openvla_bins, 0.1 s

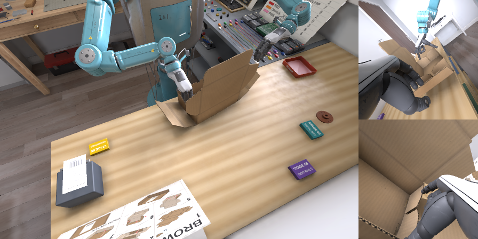R 29 -85 721, 10 63 77, 42 67 -61, 89, tips 11 -27 116, 15 110 122, 6 43 74. L 370 -287 766, -28 70 66, 75 -27 61, 27, tips 16 -28 123, 21 -68 124, 4 -71 124. Base. Camera 1369, -4 -54 -84

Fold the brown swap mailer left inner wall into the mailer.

128 128 128 128 128 128 228 128 128 128 128 128 128 128 128 128 129 132 135 128 128 128 100 128 128 128 128 128 128 128 128 128 128 128 128
